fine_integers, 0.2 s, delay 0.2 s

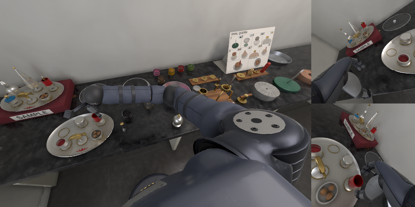R 568 32 95, -1 1 -100, 95 30 -1, 54, tips 15 12 125, 24 82 126, 6 81 125, -10 41 63, -22 40 57. L 520 393 154, 0 0 -100, -100 8 0, 70, tips 15 -4 125, 24 -89 125, 6 -89 125, -10 -40 66, -21 -39 59. Base. Head -34 52. Camera 113 -41 604, 51 -35 -79, -56 -83 0
56789,3223,9525,-18538,-25200,16,5448,1517,1182,12453,2397,8150,12550,631,8111,12547,-977,4146,6342,-2176,3981,5708,52029,39303,15424,21316,-23070,-50,6994,1479,-413,12454,2380,-8883,12538,575,-8930,12536,-966,-4000,6610,-2136,-3876,5922,0,0,0,-5948,9065

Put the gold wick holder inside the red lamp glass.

58225,-5976,10259,-19133,-24771,38,5414,1524,1156,12454,2394,8170,12551,626,8102,12542,-975,4034,6549,-2176,3973,5865,52014,39248,15451,21320,-23074,-57,7052,1494,-369,12451,2377,-8902,12537,571,-8948,12538,-968,-4003,6626,-2071,-3887,5908,-1,0,-4,-5947,9062
